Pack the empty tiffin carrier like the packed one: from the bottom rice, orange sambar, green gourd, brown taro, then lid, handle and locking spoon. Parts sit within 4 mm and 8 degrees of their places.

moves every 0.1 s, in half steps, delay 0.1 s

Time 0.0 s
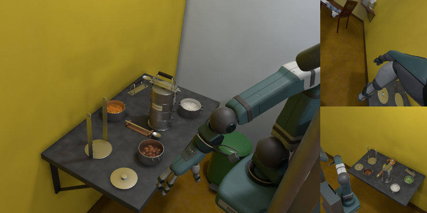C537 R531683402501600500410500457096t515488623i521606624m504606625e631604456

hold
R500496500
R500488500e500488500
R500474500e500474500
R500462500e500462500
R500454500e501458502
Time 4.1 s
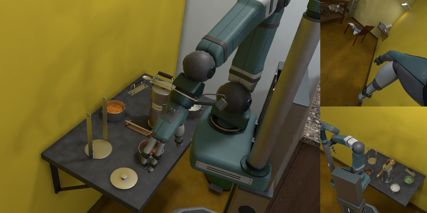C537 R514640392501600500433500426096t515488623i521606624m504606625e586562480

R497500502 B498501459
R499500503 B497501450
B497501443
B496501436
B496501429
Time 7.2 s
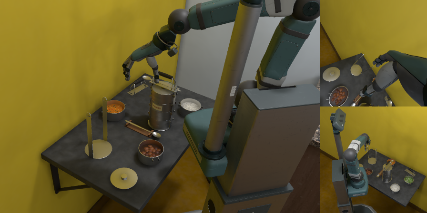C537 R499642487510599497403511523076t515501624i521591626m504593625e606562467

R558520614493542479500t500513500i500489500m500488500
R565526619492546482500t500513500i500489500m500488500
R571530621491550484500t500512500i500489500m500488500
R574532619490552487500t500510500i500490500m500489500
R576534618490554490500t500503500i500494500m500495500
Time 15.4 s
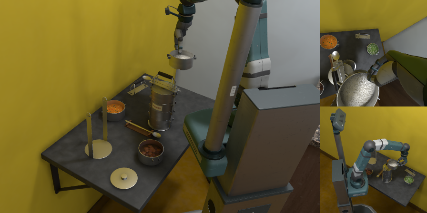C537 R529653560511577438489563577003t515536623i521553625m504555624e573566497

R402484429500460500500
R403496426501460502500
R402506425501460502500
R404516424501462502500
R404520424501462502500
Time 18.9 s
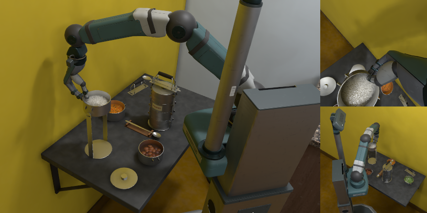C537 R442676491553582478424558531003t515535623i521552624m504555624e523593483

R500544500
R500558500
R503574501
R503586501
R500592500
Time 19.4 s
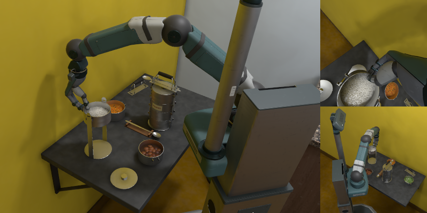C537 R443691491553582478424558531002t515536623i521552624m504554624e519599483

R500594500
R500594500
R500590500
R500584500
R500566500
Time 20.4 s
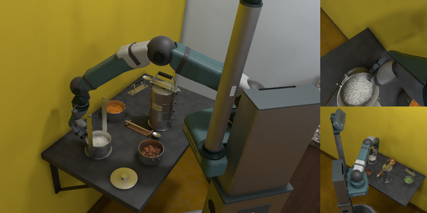C537 R442726491553582478424558531003t515536623i521552624m504554624e510617485

hold
hold
hold
hold
Rt501506499i500496499m500500501
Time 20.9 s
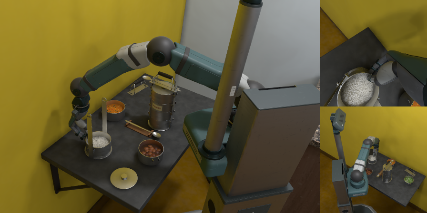C537 R443727491553582478424557531003t515536623i521552624m504554624e510616485

Rt501505499i500497499
Rt501504499
Rt500503499i500497499
hold
Rt500502499
hold
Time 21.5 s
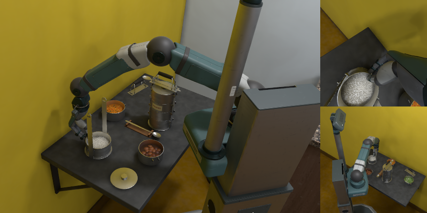C537 R443726491553582478424558531004t515535624i521554625m504555625e510616485

hold
R500500500t500501500i500499500m500501500
Rt500501500i500501500m500501500
Rt500498500i500503500m500503500
Rt500496500i500505500m500504500
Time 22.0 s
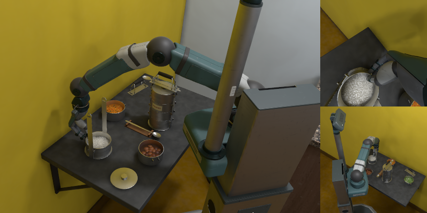C537 R443726491553582478424558531006t515534624i521554625m504556625e510617485

Rt500489500i500514500m500512500
Rt500489500i500515500m500513500
Rt500493500i500511500
hold
hold
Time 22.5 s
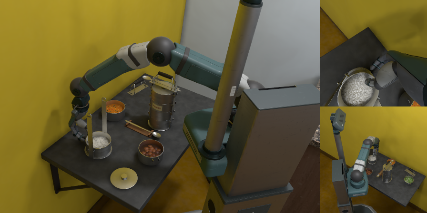C537 R443726491553582478424558531032t515523624i521570625m504570625e510617485

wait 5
R502486499
R502464499
R499438503501492502500
R499420510501478502500
R500410516503460501500
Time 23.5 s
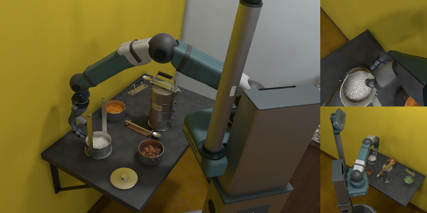C537 R442718492553582480423557528032t515523624i521570625m504570625e513610485

R500408521503446501500
R500412525504438502500
R503422530503436501500
R506434535504434500500
R511448540504434500500
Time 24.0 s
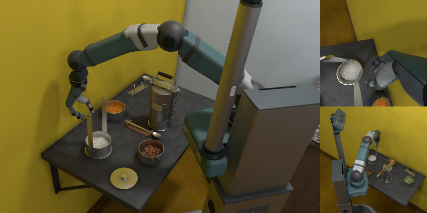C537 R443696499555583511418556488032t515523624i521570625m504570625e518600485

R514462545503434498500
R518476552505434497500
R521488557503434498500
R526500561502434496500
R528510562502434496500
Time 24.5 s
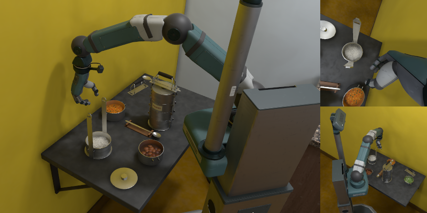C537 R447688513539582543439558446032t515523624i521570625m504570625e522596489

R532520560502434496500
R536530555502434496500
R543540547502434495500
R549554539502436495500
R555570528501436497500
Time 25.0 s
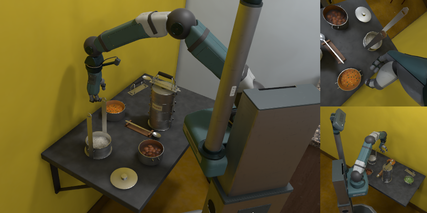C537 R455696528511580559481560423032t515523624i521570625m504570625e525594494

R557576520501440497500
R554572513501446497500
R543560508499458498500
R531544506499470498500
R518526504499482498500
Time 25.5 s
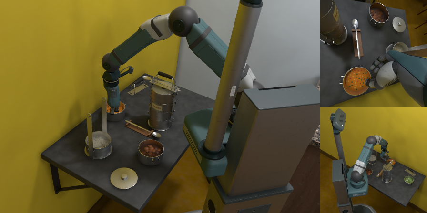C537 R467714532485580559519561423032t515523624i521570625m504570625e526594498

R508510502
R503502501500498500500
hold
hold
hold
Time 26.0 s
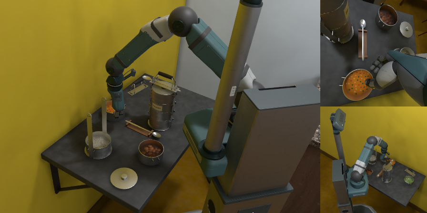C537 R469716533482580558524560424032t515523624i521570625m504570625e526595498

R498514501
R497530502500502500500
R499542503
R499544503
R502542499
R500534500
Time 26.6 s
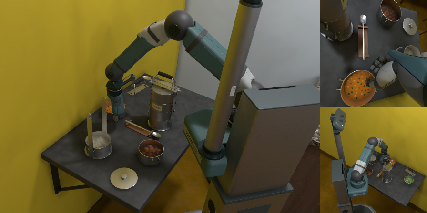C537 R468725533482580558523560424032t515523624i521570625m504570625e522601500

R500520500
hold
hold
hold
Rt500504500i500496500m500496500
hold
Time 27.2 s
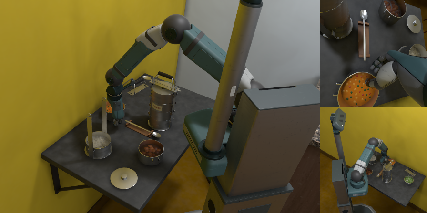C537 R468728533482580558523560424031t515524624i521569625m504570625e521603500

Rt500504500i500496500m500496500
Rt500503500i500496500m500496500
Rt500503500i500496500m500496500
Rt500503500i500496500m500496500
Rt500503500i500496500m500496500
Rt500503500i500496500m500496500
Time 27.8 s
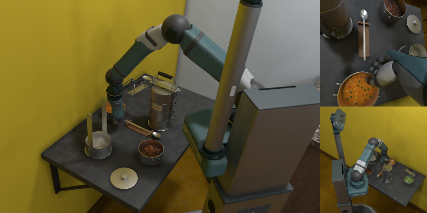C537 R468728533482580558523560424015t515531624i521561625m504561625e521603500

Rt500503500i500496500m500495500
Rt500498500i500496500m500495500
Ri500496500m500495500
Ri500495500m500501500
Ri500495500
hold
Rt500504500i499498499m500497500
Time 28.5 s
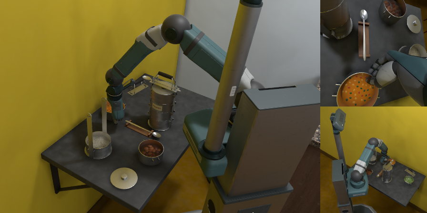C537 R468728533482580558523560424013t515529624i522555626m504559625e521603500

Rt500507499i499497498m500495499
hold
Rt500507499i500497499m500496499
Rt501507498i500496499
Rt501508498i500495498m500497499
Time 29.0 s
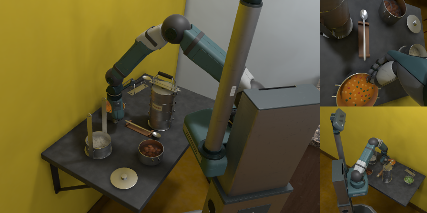C537 R468728533482580558523560424006t515533624i521552625m504554625e521603500

Rt501510497i500494498m500496499
hold
Rt501510497
Ri499495498
hold
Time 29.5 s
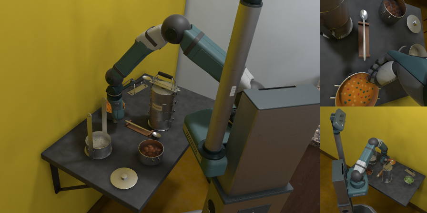C537 R468728533482580558523560424003t516534623i521551625m504552625e521603500

hold
hold
hold
R500496500
R499476498500502500500
R499454498500506500500
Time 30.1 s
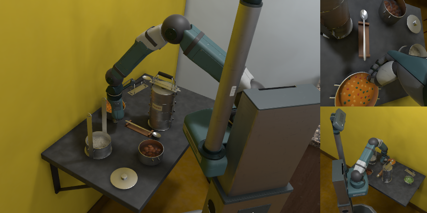C537 R468728533483580558523560424003t515534624i521552625m504553625e522602500

R495434496501520502500t500509498m501496498
R491424492501534502500
R488424491501544502500
R488428491501548502500
R488430491501550502500
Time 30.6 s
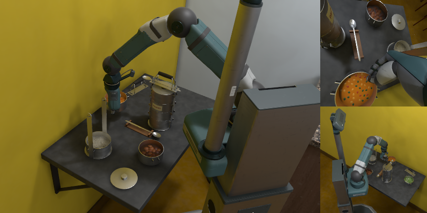C537 R467711532497580560502560420004t515534624i521552625m504553625e527593496

R485430490499550503500
R486430492498550501500
R487432494498550501500
R487432494499550503500
R487434494499550503500
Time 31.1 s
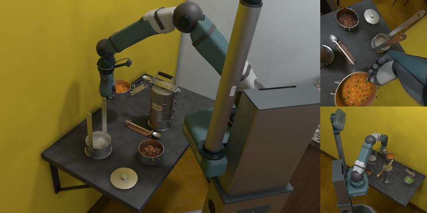C537 R464693529523580556466560428004t515534624i521552625m504553625e530588494

R489436493498550501500
R488440491498550501500
R487444489498550501500
R489450488498550501500
R488454486497550499500
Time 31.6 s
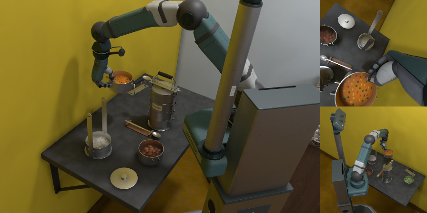C537 R462677526544581539437559449004t515534624i521552625m504553625e532586493

R488458484497550499500
R487462482497550499500
R488466479497550499500
R487470477499550498500
R489474476499550498500
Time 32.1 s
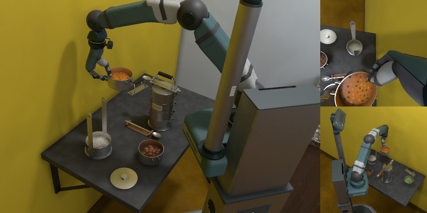C537 R459668521557581515421559481004t515534624i521552625m504553625e532586492

R488478475499550498500
R490482474499550498500
R489484472498550497500i500496499
R489484472498550497500
R489486472499550498500
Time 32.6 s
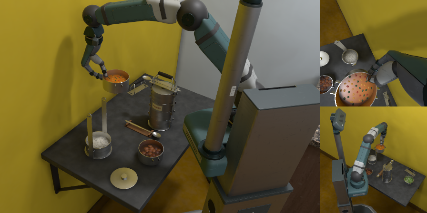C537 R456663513558580487422560517004t515534624i521552625m504553625e531586490

R489488472499550498500
R488492470499550498500
R488498470499550498500
R488502470499544498500
R490506474500536500500
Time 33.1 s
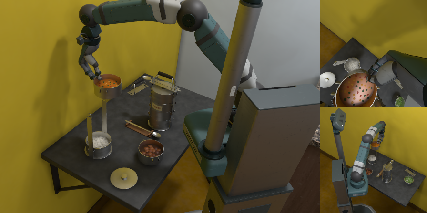C537 R452661504548580463437561549004t515534624i521552625m504553625e531585487

R494506481500528500500t500509497i499495498m500495497
R495504487500518500500
R498500492500510500500
hold
hold
